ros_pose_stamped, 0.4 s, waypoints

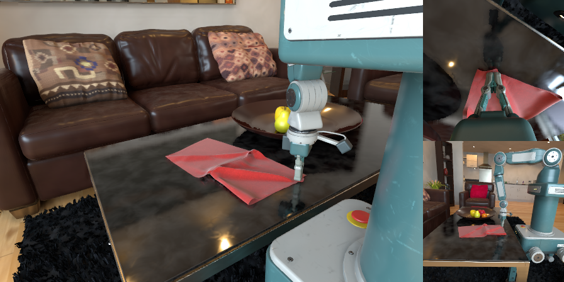R 312 -109 461, 0 0 -100, -47 88 0, 0. Base. Camera -49 347 790, 80 -46 -38, -52 -85 -5
pose: {position: {x: 0.3118, y: -0.1088, z: 0.4608}, orientation: {x: -0.244, y: 0.970, z: 0.002, w: 0.001}}
gripper: {position: 0.0000}
base: {forward: 0.0000, left: 0.0000, turn_left: 0.000}

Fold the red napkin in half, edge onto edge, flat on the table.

pose: {position: {x: 0.3161, y: -0.1019, z: 0.4848}, orientation: {x: -0.244, y: 0.970, z: 0.002, w: 0.001}}
base: {forward: -0.0001, left: 0.0000, turn_left: 0.000}
